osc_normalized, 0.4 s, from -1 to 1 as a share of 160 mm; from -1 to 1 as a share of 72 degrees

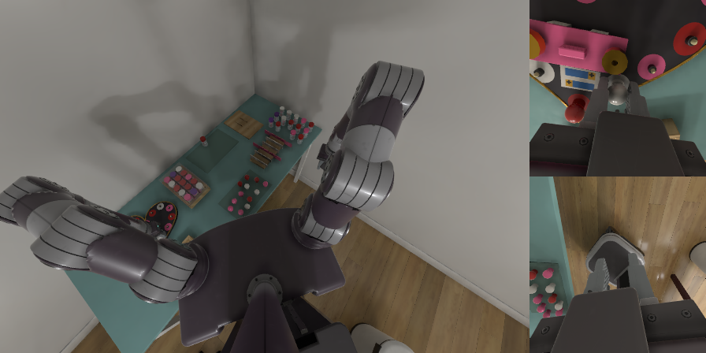R 297 -386 204, 0 0 -100, -65 -76 0, 28. L 260 405 38, 0 0 -100, 24 -97 0, 25. Base. Head -17 63. Camera 2 -18 885, 43 -13 -89, -30 -95 0

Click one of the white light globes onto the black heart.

[0.000, 0.000, 0.000, 0.000, 0.000, 0.000, 0.40, 0.000, 0.000, 0.000, 0.000, 0.000, 0.000, 0.22, 0.000, 0.000, 0.000, 0.000, 0.000]
